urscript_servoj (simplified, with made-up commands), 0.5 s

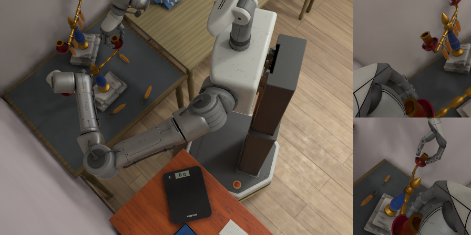R joints 85 60 -93 120 68 -36 31, 603 -90 291, -1 -1 -100, 53 85 -2, 38, tips 14 24 134, 25 77 136, 7 77 136, -11 78 131. L joints 64 56 -64 103 58 -58 40, 724 187 295, -1 0 -100, -90 43 1, 37, tips 14 -24 134, 25 -77 135, 7 -78 136, -11 -78 132. Torso joints 810. Base. Camera -29 705 1702, 17 -34 -92, -95 -31 -7
right: servoj([1.4752, 1.0552, -1.6284, 2.0972, 1.1865, -0.6288, 0.5329])
right: rq_move(163)
right: set_thumb([0.014, 0.024, 0.134])
right: set_index([0.025, 0.077, 0.136])
right: set_middle([0.007, 0.077, 0.136])
right: set_ring([-0.011, 0.078, 0.131])
left: servoj([1.1136, 0.9830, -1.1175, 1.8043, 1.0195, -1.0105, 0.6981])
left: rq_move(163)
left: set_thumb([0.014, -0.024, 0.134])
left: set_index([0.025, -0.077, 0.135])
left: set_middle([0.007, -0.078, 0.136])
left: set_ring([-0.011, -0.078, 0.132])
set_torso([0.810])
set_base([0.000, 0.000, 0.0000])

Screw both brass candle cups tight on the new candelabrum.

right: servoj([1.3948, 0.9567, -1.3522, 1.8097, 2.0034, -0.9213, -0.7442])
right: rq_move(199)
right: set_thumb([0.015, 0.030, 0.134])
right: set_index([0.025, 0.068, 0.136])
right: set_middle([0.007, 0.069, 0.135])
right: set_ring([-0.011, 0.070, 0.131])
left: servoj([1.1073, 0.8684, -1.1198, 1.8356, 0.7212, -1.4214, 1.3842])
left: rq_move(199)
left: set_thumb([0.016, -0.032, 0.134])
left: set_index([0.025, -0.070, 0.135])
left: set_middle([0.007, -0.069, 0.136])
left: set_ring([-0.011, -0.069, 0.132])
set_torso([0.811])
set_base([0.000, 0.000, -0.0003])
